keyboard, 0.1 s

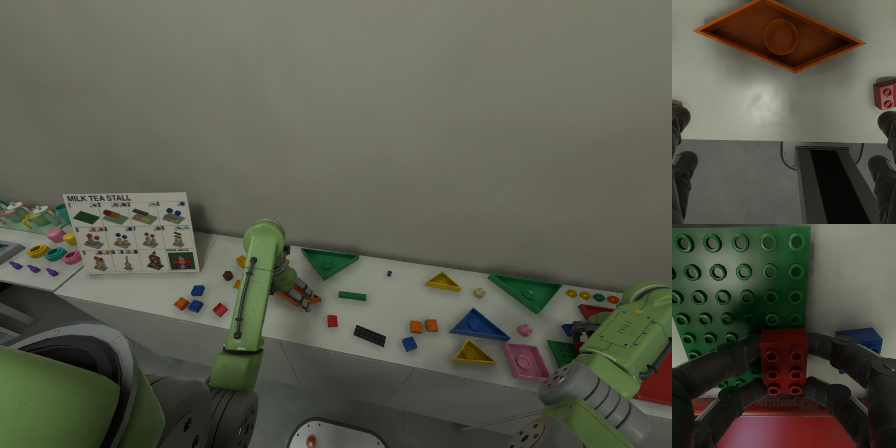R 713 698 216, 17 99 -3, 15 0 99, 25, tips 18 -20 145, 18 21 146, -18 20 146, -18 -20 146. L -149 607 322, 0 100 0, 98 0 -18, 126, tips 18 74 147, 18 -74 147, -18 -74 147, -18 74 147. Base. Camera 735, 0 70 72, 100 0 0

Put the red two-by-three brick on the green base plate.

R> a2 f1 w1 x15
